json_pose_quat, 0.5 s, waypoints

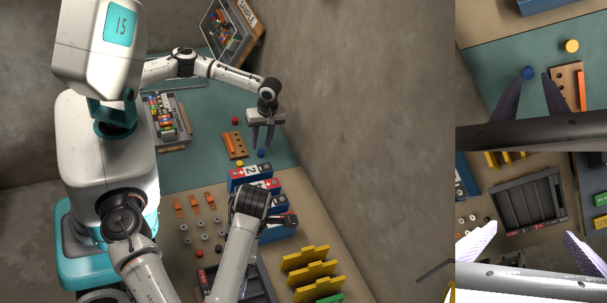R 289 -330 267, 0 0 -100, -42 -91 0, 128. L 558 195 59, 0 0 -100, -99 11 0, 39. Base. Camera 71 -748 1187, 24 62 -75, 95 -30 6
{"right": {"position": [0.289, -0.330, 0.267], "rotation": [0.001, 0.976, -0.216, 0.000], "gripper": 0.128}, "left": {"position": [0.558, 0.195, 0.059], "rotation": [0.001, 0.667, -0.745, -0.002], "gripper": 0.039}, "base": [0.000, 0.000, 0.000]}

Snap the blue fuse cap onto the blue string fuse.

{"left": {"position": [0.564, 0.190, 0.057], "rotation": [-0.001, 0.667, -0.745, 0.002]}}
